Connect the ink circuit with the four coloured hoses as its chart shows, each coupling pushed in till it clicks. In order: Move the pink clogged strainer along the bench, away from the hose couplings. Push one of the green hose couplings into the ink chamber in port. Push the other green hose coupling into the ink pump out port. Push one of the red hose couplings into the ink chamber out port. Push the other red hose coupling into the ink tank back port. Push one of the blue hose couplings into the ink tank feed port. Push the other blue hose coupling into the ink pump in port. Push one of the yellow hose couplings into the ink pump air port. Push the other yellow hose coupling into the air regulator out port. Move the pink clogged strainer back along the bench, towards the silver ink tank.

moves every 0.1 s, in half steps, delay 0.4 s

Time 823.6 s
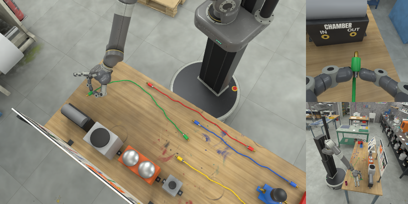C567 R393802390443571459434491575010t500480658i530626655m500513661r470625656e474673459

R498506479
hold
hold
R500500500
R500500500500498500500
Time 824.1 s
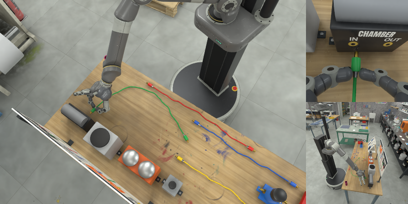C567 R395811371452575454425492565010t500480658i530626655m500513661r470625656e472683447

R499500501501488499500
R497500503501482499500
R497500503500488500500
R499498501500496500500
hold
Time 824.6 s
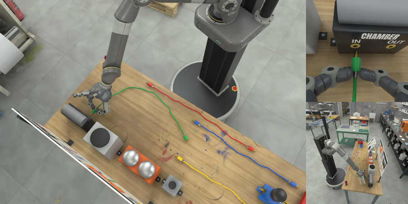C567 R395812370452575454424491565010t500480658i530626655m500513661r470625656e472683447

hold
hold
R497500497
R497500492
R494500489
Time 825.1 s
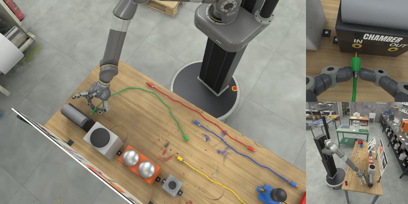C567 R395811370457575451419491558010t500480658i530626655m500513661r470625656e470686453

R491500489
R491500489
R494500489
R494498489
R494498492
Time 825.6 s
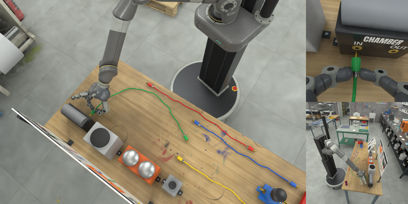C567 R394812369457575451419491558010t500480658i530626655m500513661r470625656e470686452

R494498492
hold
hold
hold
R493500490
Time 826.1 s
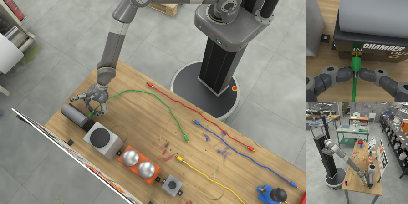C567 R392812367457576451419491558010t500480658i530626655m500513660r470625656e470688449

R489500485
R488500484
R486498482
R488498481
R491500486
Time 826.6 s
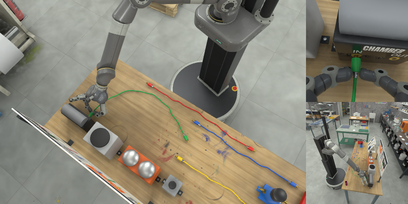C567 R392812366457576451419491558010t500480658i530626655m500513660r470625656e470688449

R492500488i500498502
Ri500496504
Ri500494506
Ri500492507
Rt500504498i500498502m500493497
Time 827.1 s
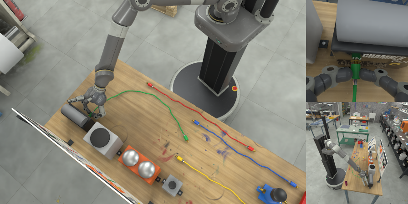C567 R390811364457576451419492558010t500480658i530628654m500513660r470625656e470690446

R498500496t500502499i500499501m500498499
R501500499t500499500i500501499m500501500
Rt500498500m500502500
Rt500496500m500504500
R500502500t500495500i500499501m500505500
R499500501t500493500i500497503m500510500
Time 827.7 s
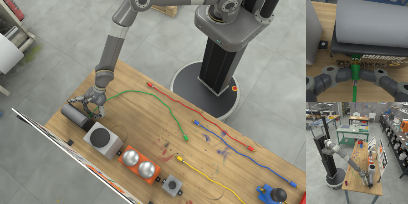C567 R390811363456575451420492559010t500480658i530628653m500513660r470625656e470689446

Rt500496500i500495505
Ri500494505
Ri500495505
R503502497i500494505
Ri500494506r500499500
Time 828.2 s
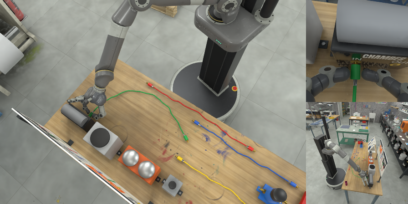C567 R390812364456575451419491558022t500475658i530629652m500520660r470625656e470690446

R501504499493502505500i500493506
R503506500486504509500r500501499
R503508503485504513500i500494505r500505496
R500506503485504513500r500505496
R500504500490504507500i500501500r500502498
